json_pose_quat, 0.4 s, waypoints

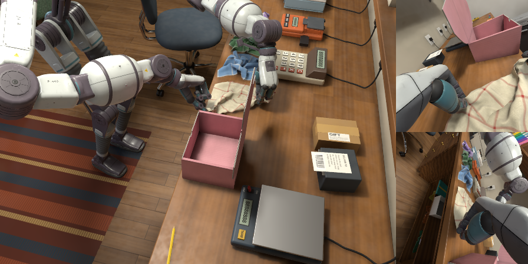R 621 -149 793, 55 -18 -82, 30 95 -1, 0, tips 14 53 152, 29 59 154, 9 55 79. L 794 0 784, -6 -6 -100, -63 77 0, 0, tips 22 -48 154, 25 -67 156, 9 -56 78. Base. Camera 1004 -1024 1743, -28 60 -75, 91 42 0
{"right": {"position": [0.621, -0.149, 0.793], "rotation": [0.298, 0.144, 0.942, -0.049], "gripper": 0.000, "thumb": [0.014, 0.053, 0.152], "index": [0.029, 0.059, 0.154], "middle": [0.009, 0.055, 0.079]}, "left": {"position": [0.794, 0.000, 0.784], "rotation": [0.040, 0.336, -0.941, 0.016], "gripper": 0.000, "thumb": [0.022, -0.048, 0.154], "index": [0.025, -0.067, 0.156], "middle": [0.009, -0.056, 0.078]}, "base": [0.000, 0.000, 0.000]}

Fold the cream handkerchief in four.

{"right": {"position": [0.595, -0.158, 0.792], "rotation": [0.298, 0.140, 0.943, -0.048], "thumb": [0.023, 0.069, 0.146], "index": [0.029, 0.045, 0.147]}, "left": {"position": [0.768, -0.009, 0.784], "thumb": [0.024, -0.069, 0.146], "index": [0.029, -0.045, 0.147]}}
